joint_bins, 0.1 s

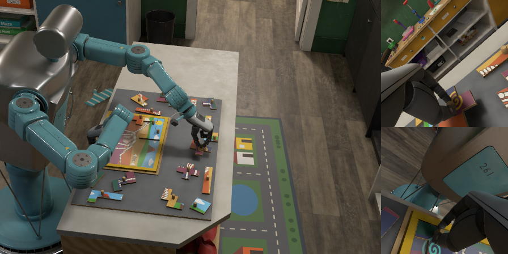R joints 100 42 -85 125 116 -82 -77, 352 -118 39, 3 3 -100, -92 38 -2, 3, tips 15 34 125, 16 58 125, 6 44 69. L joints 110 -3 -94 53 59 -69 66, 729 -30 58, 0 0 -100, -100 -5 0, 1, tips 15 -35 124, 16 -57 125, 7 -44 69. Torso joints 97. Base. Camera 766 -1509 1271, -5 79 -61, 99 10 6

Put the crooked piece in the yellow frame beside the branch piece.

130 128 130 128 131 127 129 15 128 126 128 128 129 128 128 128 128 129 145 132 153 132 133 111 0 128 128 128 128 128 128 128 128 128 128 128 128 128
